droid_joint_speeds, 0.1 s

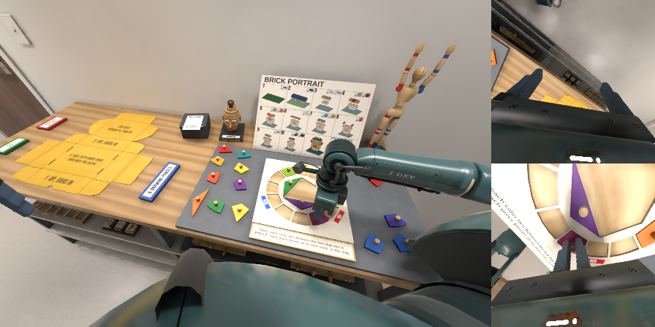R joints 47 69 -66 123 -106 88 1, 325 -292 52, -10 -1 -99, 77 -63 -8, 11. L joints 114 80 -103 114 -82 98 -146, 375 383 242, 0 0 -100, 0 100 0, 110. Torso joints 404. Base. Camera 108 -20 534, 69 -17 -71, -24 -97 0

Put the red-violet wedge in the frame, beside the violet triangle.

[-0.13, 0.18, -0.02, 0.24, -0.30, -0.32, 0.13, 1.00, 0.00, 0.00, 0.00, 0.00, 0.00, 0.00, 0.00, 0.00, 0.000, 0.000, 0.000, 0.00]
